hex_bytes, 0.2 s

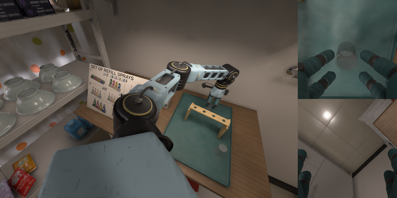R 511 250 -162, 0 100 0, -22 0 98, 112, tips 19 -66 131, 19 66 131, -19 66 131, -19 -66 131. L 389 524 490, 0 100 0, 48 1 88, 35, tips 19 26 131, 19 -26 131, -19 -26 131, -19 26 131. Base. Head 77 45. Camera 604, 0 70 71, 100 0 0

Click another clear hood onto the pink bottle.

8008008008008008000008008008008008008008008008008008008008037FD8A6800800800AE2800800800800800800800800800800800800800800800800800
